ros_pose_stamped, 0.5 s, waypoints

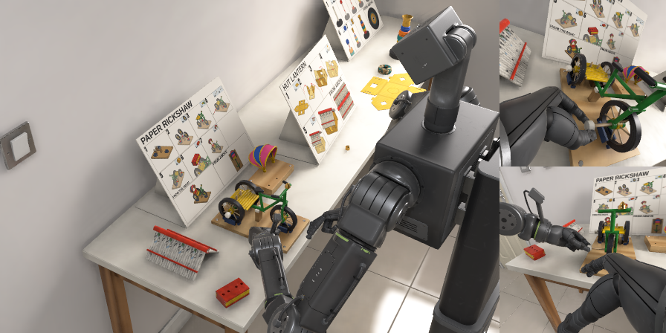R 279 14 840, -7 70 -71, 99 11 1, 81, tips 13 -8 104, 20 86 105, 5 87 105, -8 34 56, -18 33 50. L 420 61 834, -4 -88 -48, -96 -9 26, 5, tips 14 -25 105, 14 -49 106, 6 -37 55, -8 -36 48, -18 -34 43. Base. Camera -263 1076 1984, 48 -64 -60, -80 -60 0
right_pose: {position: {x: 0.2785, y: 0.0145, z: 0.8398}, orientation: {x: -0.614, y: -0.690, z: -0.258, w: 0.283}}
right_gripper: {position: 0.0806}
right_thumb: {thumb_x: 0.0130, thumb_y: -0.0077, thumb_z: 0.1041}
right_index: {index_x: 0.0199, index_y: 0.0860, index_z: 0.1054}
right_middle: {middle_x: 0.0053, middle_y: 0.0866, middle_z: 0.1055}
right_ring: {ring_x: -0.0080, ring_y: 0.0336, ring_z: 0.0555}
right_little: {little_x: -0.0181, little_y: 0.0329, little_z: 0.0497}
left_pose: {position: {x: 0.4201, y: 0.0614, z: 0.8340}, orientation: {x: 0.679, y: -0.527, z: 0.293, w: 0.418}}
left_gripper: {position: 0.0050}
left_thumb: {thumb_x: 0.0141, thumb_y: -0.0254, thumb_z: 0.1048}
left_index: {index_x: 0.0138, index_y: -0.0489, index_z: 0.1061}
left_middle: {middle_x: 0.0055, middle_y: -0.0371, middle_z: 0.0545}
left_ring: {ring_x: -0.0080, ring_y: -0.0356, ring_z: 0.0478}
left_little: {little_x: -0.0180, little_y: -0.0345, little_z: 0.0435}
base: {forward: 0.0000, left: 0.0000, turn_left: 0.000}

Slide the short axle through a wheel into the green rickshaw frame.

right_pose: {position: {x: 0.2785, y: 0.0147, z: 0.8398}, orientation: {x: -0.614, y: -0.690, z: -0.258, w: 0.283}}
right_gripper: {position: 0.0801}
right_thumb: {thumb_x: 0.0130, thumb_y: -0.0074, thumb_z: 0.1046}
right_index: {index_x: 0.0199, index_y: 0.0857, index_z: 0.1055}
right_middle: {middle_x: 0.0052, middle_y: 0.0868, middle_z: 0.1054}
right_ring: {ring_x: -0.0081, ring_y: 0.0336, ring_z: 0.0556}
right_little: {little_x: -0.0180, little_y: 0.0329, little_z: 0.0497}
left_pose: {position: {x: 0.4209, y: 0.0624, z: 0.8339}, orientation: {x: 0.679, y: -0.527, z: 0.293, w: 0.418}}
left_gripper: {position: 0.0000}
left_thumb: {thumb_x: 0.0141, thumb_y: -0.0344, thumb_z: 0.1028}
left_index: {index_x: 0.0152, index_y: -0.0389, index_z: 0.1029}
left_middle: {middle_x: 0.0055, middle_y: -0.0370, middle_z: 0.0547}
left_ring: {ring_x: -0.0081, ring_y: -0.0357, ring_z: 0.0476}
left_little: {little_x: -0.0178, little_y: -0.0345, little_z: 0.0434}
base: {forward: 0.0000, left: 0.0001, turn_left: 0.000}
